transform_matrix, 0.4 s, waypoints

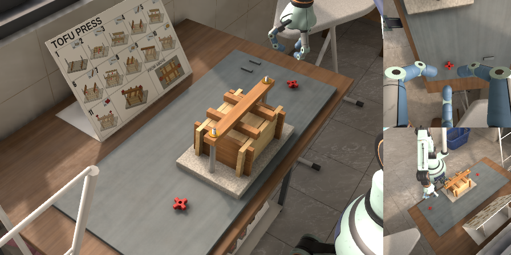R 355 -260 172, 0 1 -100, 79 -61 -1, 39, tips 0 -28 133, 24 14 133, -24 14 133. Base. Camera -28 767 848, 43 -60 -68, -81 -59 1
matrix: 0.611 0.792 -0.002 0.355 0.792 -0.611 0.011 -0.260 0.008 -0.008 -1.000 0.172; gripper: 0.039; thumb: 0.000 -0.028 0.133; index: 0.024 0.014 0.133; middle: -0.024 0.014 0.133
base: 0.000 0.000 0.000

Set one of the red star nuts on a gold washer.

matrix: 0.708 0.706 0.000 0.357 0.706 -0.708 -0.002 -0.320 -0.002 0.001 -1.000 0.080; index: 0.024 0.014 0.132
base: -0.001 0.000 0.000
